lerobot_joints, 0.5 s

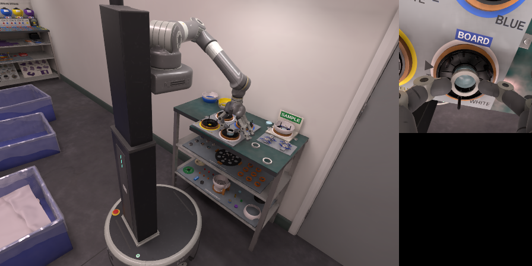R joints -41 88 -58 125 87 74 -40, 427 -116 46, 0 0 -100, 37 -93 0, 37, tips 0 -32 158, 30 117 164, 0 29 160, -30 111 168. Torso joints 932. Base. Camera -406 -824 674, 55 65 -53, 79 -60 9
{"j1.pos": -40.8, "j2.pos": 87.8, "j3.pos": -58.3, "j4.pos": 124.8, "j5.pos": 86.7, "j6.pos": 74.2, "j7.pos": -39.8, "grip.pos": 25, "thumb_x.pos": 0.0, "thumb_y.pos": -32.0, "thumb_z.pos": 158.0, "index_x.pos": 30.3, "index_y.pos": 116.8, "index_z.pos": 163.9, "middle_x.pos": 0.0, "middle_y.pos": 28.7, "middle_z.pos": 160.1, "ring_x.pos": -30.3, "ring_y.pos": 110.6, "ring_z.pos": 168.1, "t1.pos": 932.0, "forward.pos": 0.0, "left.pos": 0.0, "turn_left.pos": 0.0}

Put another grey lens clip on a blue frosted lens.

{"j1.pos": -40.5, "j2.pos": 89.2, "j3.pos": -57.0, "j4.pos": 123.7, "j5.pos": 88.6, "j6.pos": 73.5, "j7.pos": -39.7, "grip.pos": 15, "thumb_x.pos": 0.0, "thumb_y.pos": -30.3, "thumb_z.pos": 157.3, "index_x.pos": 30.3, "index_y.pos": 117.0, "index_z.pos": 163.8, "middle_x.pos": 0.0, "middle_y.pos": 25.6, "middle_z.pos": 159.3, "ring_x.pos": -30.3, "ring_y.pos": 110.6, "ring_z.pos": 168.2, "t1.pos": 932.0, "forward.pos": 0.1, "left.pos": 0.0, "turn_left.pos": 0.0}
